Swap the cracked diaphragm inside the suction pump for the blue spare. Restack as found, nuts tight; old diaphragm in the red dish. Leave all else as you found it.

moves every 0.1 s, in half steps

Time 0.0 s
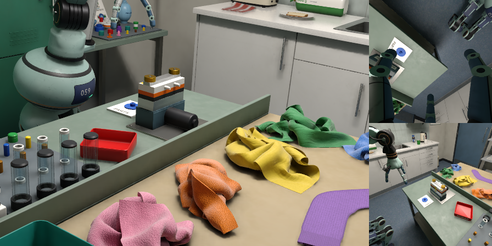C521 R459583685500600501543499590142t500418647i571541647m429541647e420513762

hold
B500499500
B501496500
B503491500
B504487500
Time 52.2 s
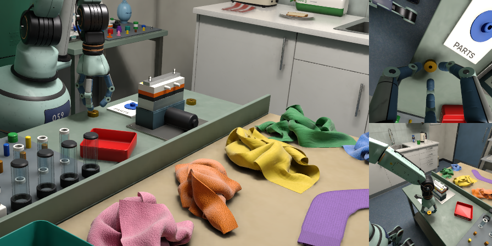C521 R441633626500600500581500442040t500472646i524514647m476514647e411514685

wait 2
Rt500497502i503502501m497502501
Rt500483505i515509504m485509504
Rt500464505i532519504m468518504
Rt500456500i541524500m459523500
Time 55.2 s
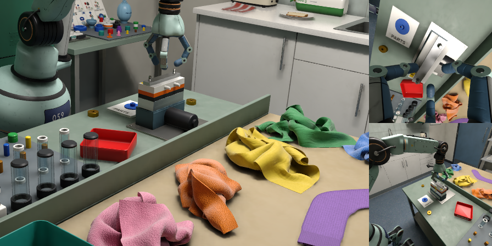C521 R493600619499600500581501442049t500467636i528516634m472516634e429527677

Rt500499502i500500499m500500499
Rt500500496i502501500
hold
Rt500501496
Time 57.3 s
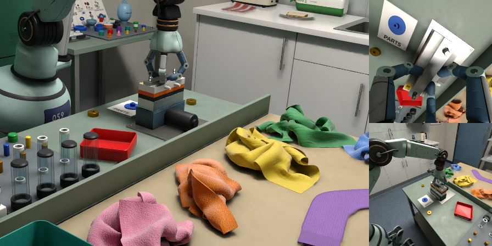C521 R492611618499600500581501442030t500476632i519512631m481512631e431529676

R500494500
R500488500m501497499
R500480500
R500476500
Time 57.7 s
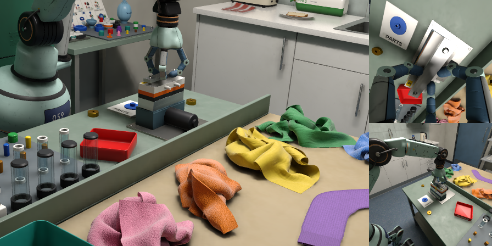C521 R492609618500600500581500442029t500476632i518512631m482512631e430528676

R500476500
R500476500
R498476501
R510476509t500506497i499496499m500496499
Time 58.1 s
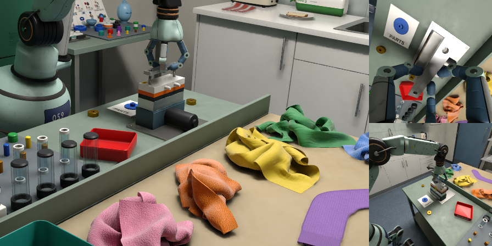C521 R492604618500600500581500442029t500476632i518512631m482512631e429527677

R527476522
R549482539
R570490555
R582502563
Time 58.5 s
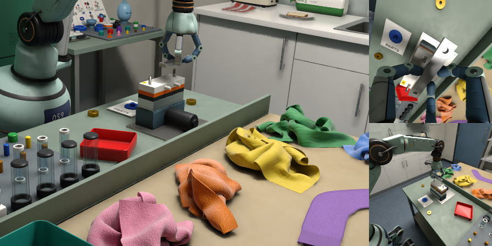C521 R505600628499600500581501442029t500476632i518512631m482512631e434529679

R585516566
R580534564
R573552558499500498500
R563568549i500495499m500496500
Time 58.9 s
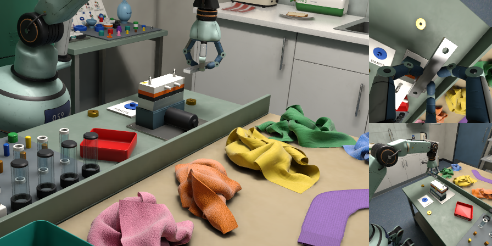C521 R521609642499600500581500442029t500476632i518512631m482512631e444537682

R552582542
R542594531
R529600521t500506498i497497498m503497498
R518598514
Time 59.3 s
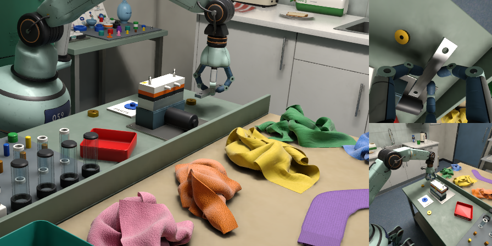C521 R530630648499600500581501442029t500476633i518512631m482512631e452545683

R509588507
R503570503
R501546502
R500522500
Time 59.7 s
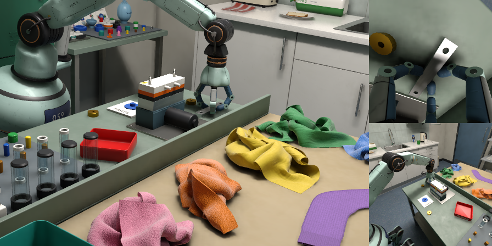C521 R530643649499600500581500442029t500476633i518513631m482512631e455551682

R500508500
hold
hold
R500500500
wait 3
Rt500504498i498496499m501497499
R500502500t500502499i499499499m500499499
Rt500499500i501500500m499500500
R500500500t500497500i503502500m497502500
R500488500t500495500i505502500m496502500
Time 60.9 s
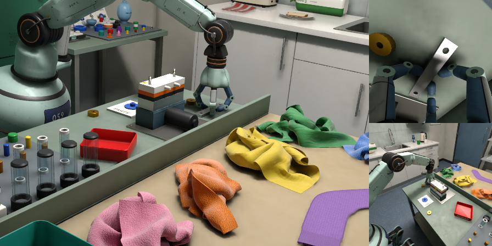C521 R530643649500600500581500442031t500475632i519513631m482513631e455551682

R499472498t500491501i509504502m491504502
R494456496t500493501i508503502m492503502
R490448491t500496501i506501502
R488456490m497500501
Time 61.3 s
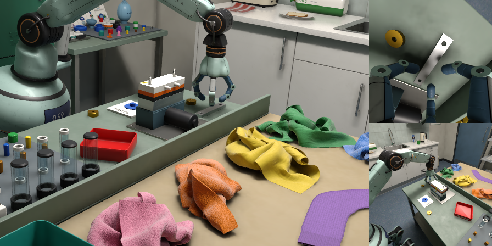C521 R529634648500600500581500442049t500467633i527516633m473517633e453547682

R488466492
R493482494
hold
hold
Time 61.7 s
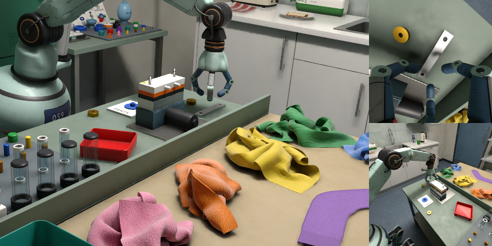C521 R528630646500600500581500442049t500467634i528516633m472516633e451545682

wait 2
Rt500495505i505503505m495503505
Rt500480512i519511513m481511513
Rt500467514i529517514m471517514
Rt500458508i533520509m466519509
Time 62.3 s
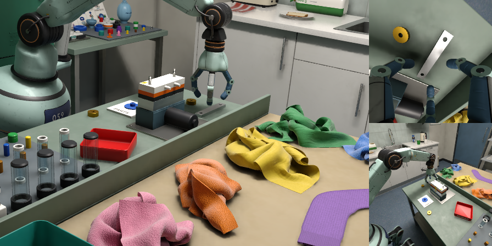C521 R528630647500600500581500442085t500449645i544525645m456525645e452545682

Ri527516501m473516501
Rt500482498m484509498
hold
Rt500498499
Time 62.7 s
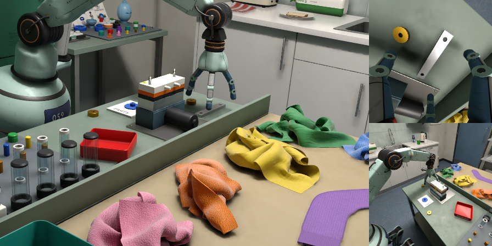C521 R528630647500600500581500442142t500419647i569540647m430540647e452545682

hold
R498494501t500506500i495497500m505497500
R497470499t500513500i489494500m511494500
R493444494i490494500
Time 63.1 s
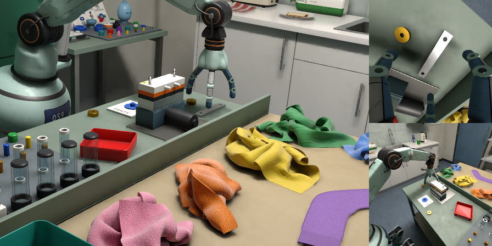C521 R528628646500600500581500442136t500424647i565538647m434538647e451544682

R478424482t500510500i490494500m510494500
R463414471t500506500i490494500m510494500
R447424456t500505500i490494500m510494500
R435440446t500505500i491495500m509495500
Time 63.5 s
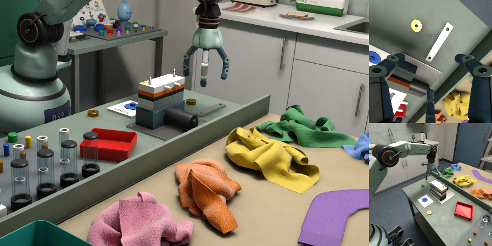C521 R520611640500600500581500442109t500435647i553531647m447531647e444537681

R427462438t500506500i496498500m504498500
R421476433t500508500i497498500m503498500
R419490432t500499500m502499500
R424500435t500502501i491495500m509495500
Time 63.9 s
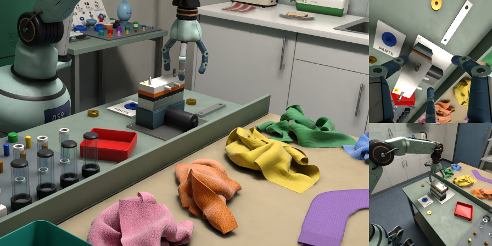C521 R506605628500600500581500442098t500442647i548528647m452528647e435530678

R437508447t500503500i499499500m501499500
R456516463t500511500i496497500m504497500
R478526481t500512499i490494500m510494500
R493534494t500510500
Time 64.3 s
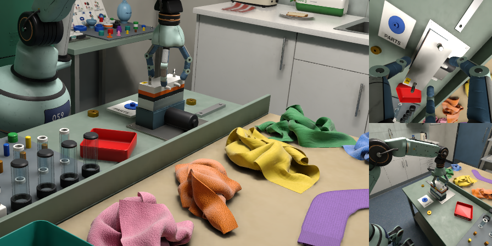C521 R493608617500600500581500442083t500449647i543524647m458524647e431529675

R500524500t500511500i490495500m510495500
Rt500499500i495497500m499500500
Rt500503499i497497499m503497499
Rt500508498i491492497m510492497
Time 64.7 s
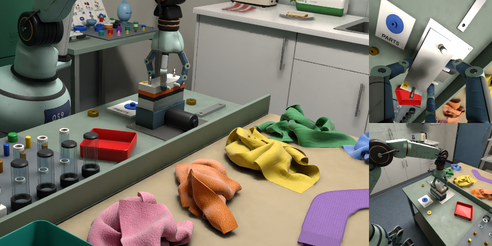C521 R493611617500600500581500442071t500452647i535521647m464521647e431529675

Rt500515497i485489495m517489495
Rt500516497i485489495
Rt500517497i485489495m514490496
R500496500m513489496
R500488500i485488496
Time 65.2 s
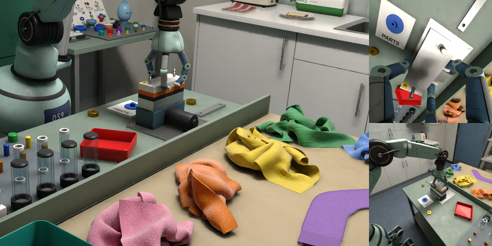C521 R493611617500600500581500442066t500453646i533521646m468520646e431529675

R500470500t500516498i486488496
R500452500
R500442500
R496444500
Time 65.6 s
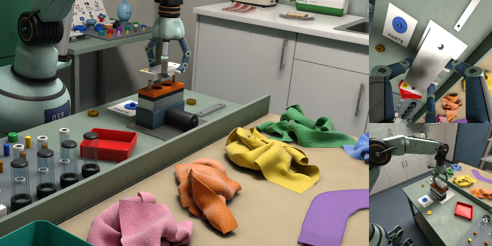C521 R493601617500600500581500442066t500453647i533520646m468520646e430528676

R479460495
R456480491t500516497i487487495m512488496
R430502484
R409522481
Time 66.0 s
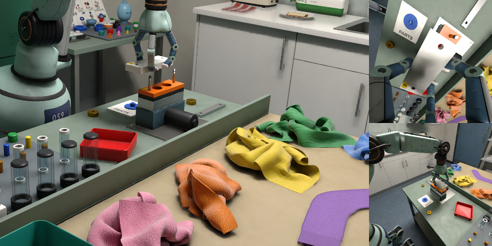C521 R482598615500600500581500442066t500453647i533520646m468519646e425524678

R404544478
R411558480
R421570483i488486496m512488496
R430580484
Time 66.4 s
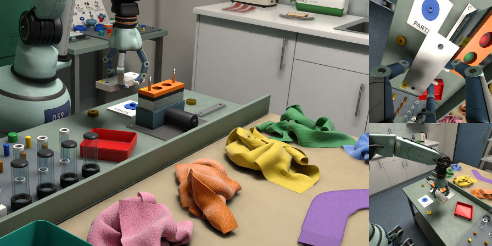C521 R463612610501600500581499442066t500453647i533519646m468519646e417520679

R441588486
R451594489
R467590493m510488496
R481584496
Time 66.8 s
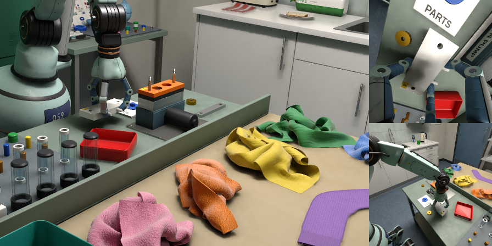C521 R454632608500600500581500442066t500452647i533519646m468519646e418522674

R493558498
R498534501
R501514502
R500504500
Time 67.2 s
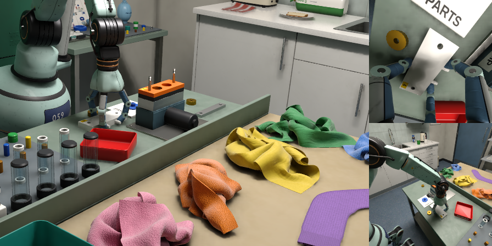C521 R453639608500600500581500442066t500452647i533519646m468518646e419525670

hold
R500500500
Rt500513498i491491497m508492498
Rt500504499i497497499m502497499
Rt500499500i501500500m499500500
Rt500497500i503501500m497502500
R500498500t500495500i504502500m496502500
R500480500t500489500i515509500m484509500
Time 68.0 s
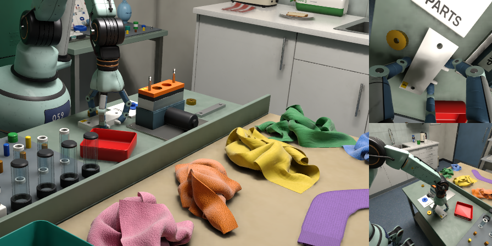C521 R453638608500600500581500442074t500447646i536521646m465520646e420525670

R500458500t500491500i515509500
R503436501t500498500i510506500m490506500
R510420503t500504500i503502500
R521410505
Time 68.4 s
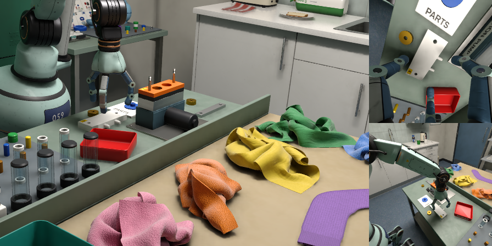C521 R455623609500600500581500442095t500443647i548528647m453527646e417521675

R535410508
R554420512
R570438516
R586462519
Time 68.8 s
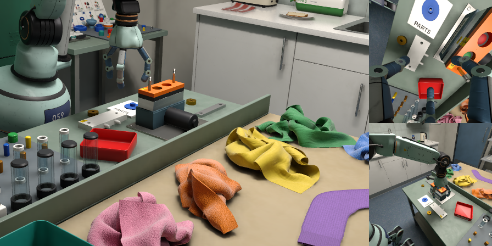C521 R468607612500600500581500442094t500445647i548528647m453527646e417519679

R598482521
R600504520
R593518520
R575524517
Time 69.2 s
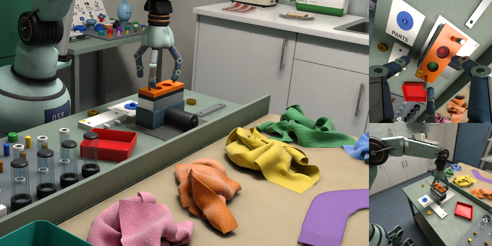C521 R486608616499600500581501442094t500445647i548528647m453527646e427526676

R554526512
R528530506
R509532501t500506500i495497500m506497500
R500522500t500512500i490494500m511494500
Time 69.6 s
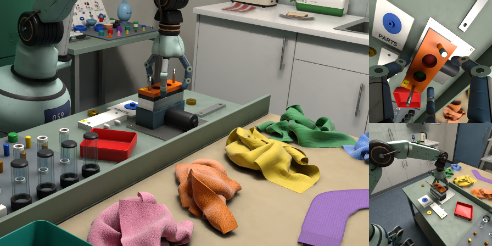C521 R494615617500600500581500442089t500448647i546527647m455526646e432530675

Rt500512500i490494500m511494500
Rt500511500i490494500m510494500
R499500498500502500500t500501500i499499500m501499500
Rt500505499i495497499m504497499
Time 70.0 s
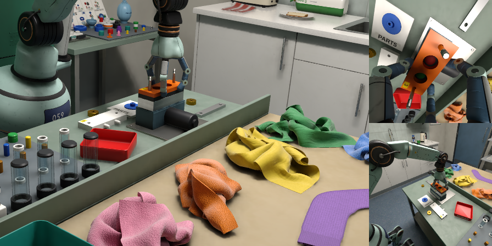C521 R493615617500600500581500441073t500453647i538522647m463522647e432530675

Rt500510498i491494498m509493498
Rt500512497i489493497m510492497
Rt500515497i488492497m513491497
R500498500t500516497
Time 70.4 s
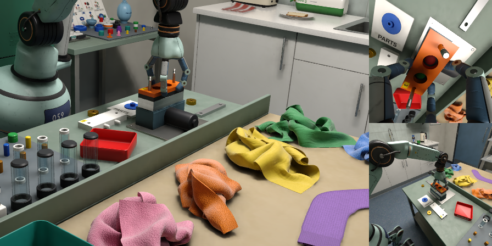C521 R493615617500600500581500441065t500454646i531521645m468521645e432530675

R500494500t500515498i493492498m509491498
R500488500m506491498
R500474500i495491498m506490498
R500462500
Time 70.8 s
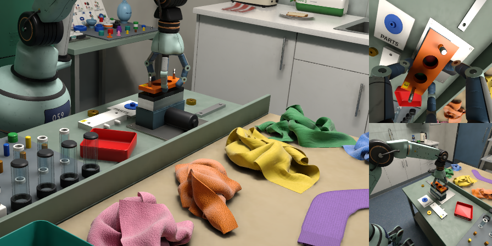C521 R493611617500600500581500441064t500454647i531521645m470521645e431530675

R500454500
R498454501i496490498m505489498
R498454501
R498456501
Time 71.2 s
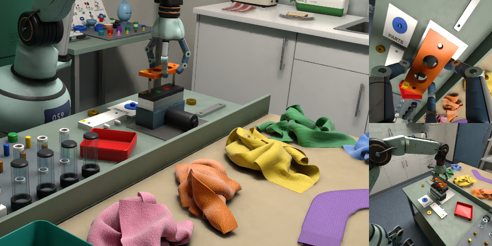C521 R493601617500600500581500441064t500454647i531520645m470521645e430528676

R481468496
R462484491i497490498m504489498
R437506485
R418528482
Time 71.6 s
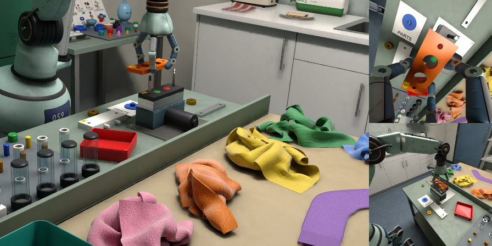C521 R483600615500600500581500441064t500453647i531520645m469520645e425524678

R416546482i497490499m503489498
R418558482
R425566483
R430570484
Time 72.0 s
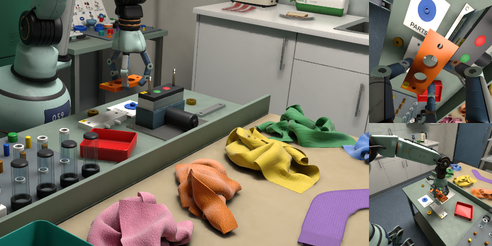C521 R467611611500600500581500441065t500453647i531520646m469520646e419521678

R437576485i498490498m502488498
R444578487
R456576491500498500500
R472566494
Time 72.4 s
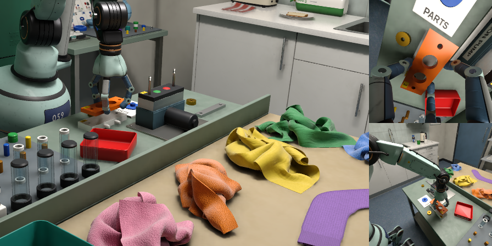C521 R454630609501600500581500442065t500453647i531519646m469519646e418522674

R486550497i492494497m509494497
R496530500
R498514501
R500504500i494492498m507491498
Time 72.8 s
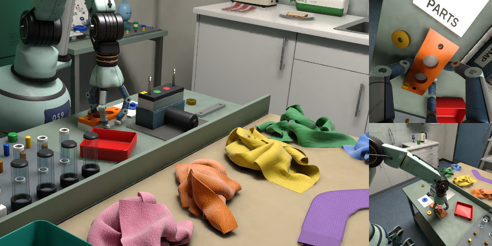C521 R453636608500600500581500442063t500454647i529521645m471521645e419524671

hold
hold
Rt500507499i497496499m503495499
R502502499500502500500t500501500i499500500m500500499
Rt500498500i502501500m498501500
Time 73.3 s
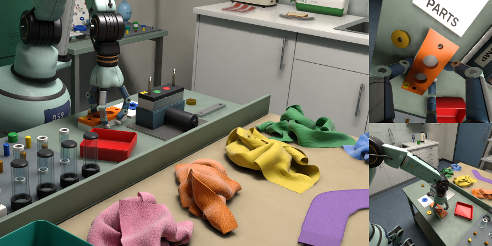C521 R453636608500600500581500441064t500453647i530521645m470522645e419524671

R500498500t500496500i504502500m496502500
R501478502t500490500i514506501m486506501
R503454501t500487500i517507501m483507501
R510428503500498500500t500494500i513505501m487504501
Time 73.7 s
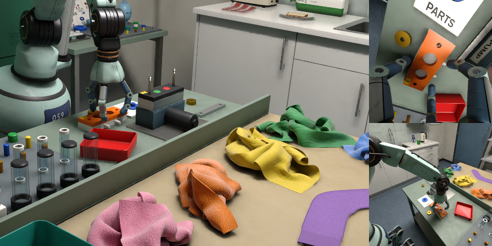C521 R453633608500600500581500441079t500447647i537525646m463525646e418523673

R521412505t500501500i507502500
R544412509500500500500
R568424515t500503500i501499500
R588448518
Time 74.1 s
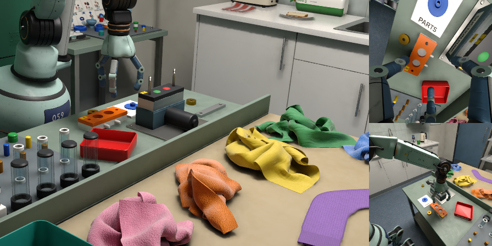C521 R460615610500600500581500442094t500444647i547528646m454528646e417520678

R600470522
R605494524
R603510523
R585522517
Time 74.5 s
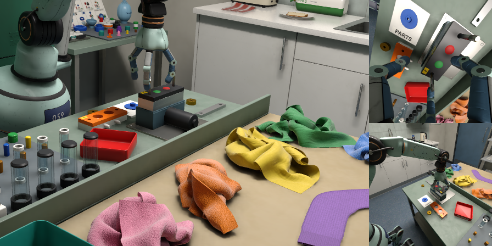C521 R485610615499600500581501442093t500445647i547527646m454528646e427526676

R563528513
R533534507
R510536503t500505500i495497500m505496500
R500524500t500511500i489494500m510493500
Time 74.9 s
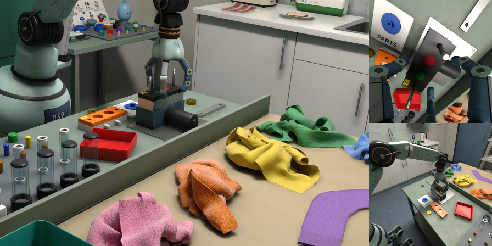C521 R494617617499600500581501442092t500446647i546527646m454527647e432531674

Rt500511500m510493500
Rt500511500i490494500m510494500
Rt500501500i499499500m501499500
Rt500505499i495497499m505497499
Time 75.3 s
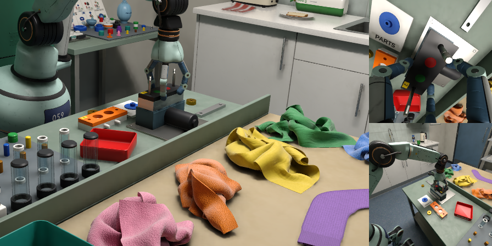C521 R494618617500600500581500442073t500453647i537522647m463522647e432531674

Rt500510498i491493498m509493498
hold
Rt500516497i489491497m512491497
Rt500516497m510491497
R500496500
